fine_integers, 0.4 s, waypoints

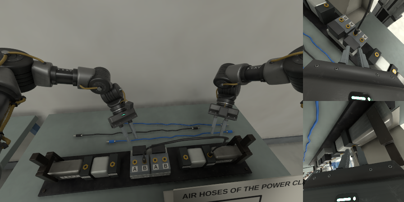R 453 -258 132, -71 22 -67, -41 -90 13, 24. L 396 115 133, -58 -46 -68, -68 73 9, 24. Base. Camera 133 9 618, 71 6 -70, 8 -100 0
45263,-25753,13219,-27411,6758,12539,2361,39574,11456,13288,9006,-21470,2715,2358,0,0,0

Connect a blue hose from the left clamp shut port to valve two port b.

49496,-28877,13229,-28826,12255,7734,2361,43965,15457,13286,13420,-23159,475,2359,6,0,-2
